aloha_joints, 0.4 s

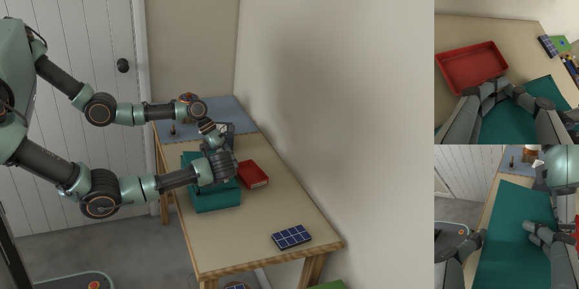R joints 33 -3 66 45 -97 -4, 582 -41 102, -3 74 -68, 98 16 13, 63, tips 0 -41 145, 12 34 146, -12 45 146. L joints 39 -12 52 22 -63 70, 706 -1 77, 42 -53 -74, -44 -83 34, 0, tips 0 5 144, 12 -5 146, -12 -5 146. Torso joints 762. Base. Camera 335 -926 836, 26 79 -56, 96 -29 4
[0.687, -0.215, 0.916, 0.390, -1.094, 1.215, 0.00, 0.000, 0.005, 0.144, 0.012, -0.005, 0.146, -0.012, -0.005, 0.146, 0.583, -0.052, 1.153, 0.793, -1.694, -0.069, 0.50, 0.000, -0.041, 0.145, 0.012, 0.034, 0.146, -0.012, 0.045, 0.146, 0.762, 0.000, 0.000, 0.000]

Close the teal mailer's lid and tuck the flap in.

[0.680, -0.215, 0.928, 0.391, -1.099, 1.218, 0.00, 0.000, 0.005, 0.144, 0.012, -0.004, 0.146, -0.012, -0.003, 0.146, 0.726, -0.051, 0.895, 0.777, -1.751, -0.072, 0.44, 0.000, -0.039, 0.146, 0.012, 0.038, 0.147, -0.012, 0.038, 0.147, 0.762, 0.000, 0.000, 0.000]
